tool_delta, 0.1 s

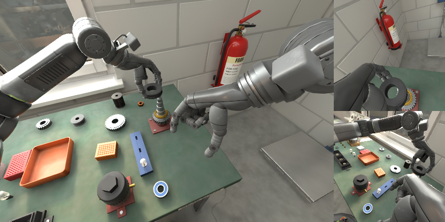R 40 245 161, -28 91 -31, -74 0 67, 50, tips 15 2 124, 15 91 125, 6 43 74, -10 40 66, -21 39 60. L -66 280 394, 22 97 -13, -51 0 -86, 64, tips 15 -7 125, 24 -86 125, 6 -86 125, -10 -42 56, -22 -42 50. Base. Head 10 32. Camera 478, -3 71 71, 100 4 0

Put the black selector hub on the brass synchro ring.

R500500500500500500501t500499500i500500500m500500499r500500500l500500500 L517487503500500503485t503460492i498520498m500521496r500500500l500500500 B500500500
